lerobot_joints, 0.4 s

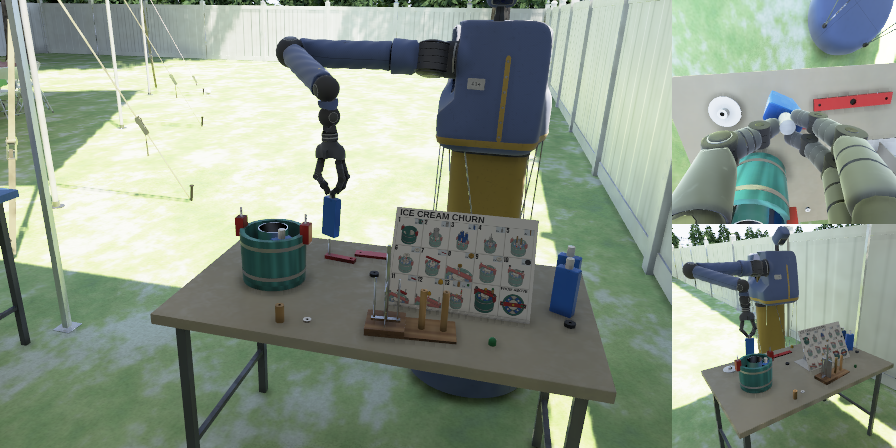R joints 106 80 -119 127 -76 -5 48, 510 -494 229, 0 4 -100, 5 100 4, 7, tips 0 -15 176, 15 18 178, -15 11 178. Torso joints 783. Base. Camera 2351 189 822, -88 -32 -35, -34 94 1
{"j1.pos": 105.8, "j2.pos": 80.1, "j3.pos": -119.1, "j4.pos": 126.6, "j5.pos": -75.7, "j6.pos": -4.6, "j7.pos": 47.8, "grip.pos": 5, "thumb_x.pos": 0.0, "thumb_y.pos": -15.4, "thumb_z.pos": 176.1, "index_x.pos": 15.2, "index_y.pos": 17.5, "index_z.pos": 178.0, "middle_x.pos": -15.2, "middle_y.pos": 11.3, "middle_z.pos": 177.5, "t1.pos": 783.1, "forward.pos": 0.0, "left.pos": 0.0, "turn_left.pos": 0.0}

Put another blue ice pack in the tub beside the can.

{"j1.pos": 112.7, "j2.pos": 74.9, "j3.pos": -117.5, "j4.pos": 119.1, "j5.pos": -80.6, "j6.pos": 3.7, "j7.pos": 50.9, "grip.pos": 0, "thumb_x.pos": 0.0, "thumb_y.pos": 1.4, "thumb_z.pos": 168.3, "index_x.pos": 15.2, "index_y.pos": 2.6, "index_z.pos": 172.1, "middle_x.pos": -15.2, "middle_y.pos": 1.4, "middle_z.pos": 172.7, "t1.pos": 780.7, "forward.pos": 0.0, "left.pos": 0.0, "turn_left.pos": 0.0}
